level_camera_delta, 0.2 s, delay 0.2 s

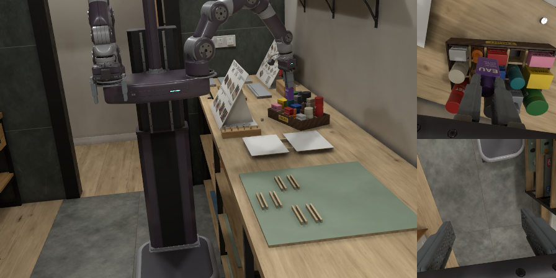R -379 389 1559, 0 100 0, 99 0 12, 94. L 350 502 2064, 12 99 3, -32 1 95, 19. Base. Camera 705, -2 34 94, 100 7 0

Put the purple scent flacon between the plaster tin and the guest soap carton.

R500500500500500500500 L481533568501487500494 B500500500
